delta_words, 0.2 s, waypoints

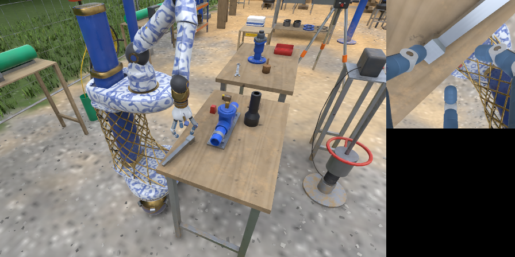R -60 646 765, 1 100 2, -96 0 26, 64, tips 0 -40 147, 35 20 146, -35 20 147. Base. Camera 1433, -1 64 77, 100 2 0

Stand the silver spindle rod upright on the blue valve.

R left 12 down 5 near 23 cw 9 open 1t500500499i500500500m499500500 B500500500
